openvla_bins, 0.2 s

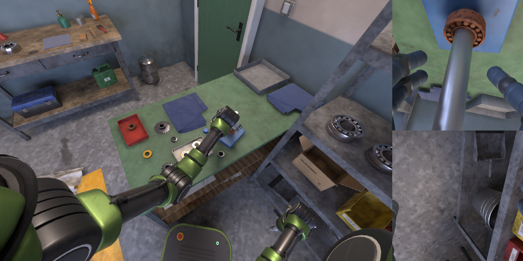R 433 445 814, 32 31 90, 69 -72 0, 126, tips 0 -75 146, 12 74 147, -12 74 147. L 204 -38 901, 51 27 82, -60 -58 56, 64, tips 0 41 146, 12 -40 147, -12 -40 147. Base. Camera 1642, 0 -59 -81

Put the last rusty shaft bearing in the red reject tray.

128 128 128 128 128 128 255 128 128 128 128 128 128 128 128 128 128 138 142 128 128 128 131 128 128 128 128 128 128 128 128 128 128 128 128
